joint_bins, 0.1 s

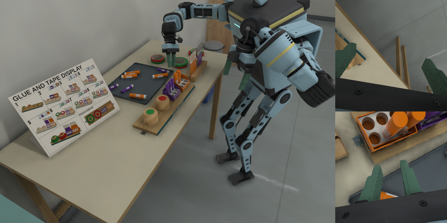R joints 101 55 -84 111 95 -63 107, 477 -174 122, 10 47 -88, 79 50 36, 30. L joints 103 67 -47 123 97 -116 55, 394 341 306, 20 1 -98, 0 100 1, 110. Torso joints 456. Base. Camera 893 1046 833, -23 -74 -64, -95 32 -3

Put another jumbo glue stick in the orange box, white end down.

129 128 126 128 123 125 118 70 128 128 128 128 128 128 128 255 128 128 128 128
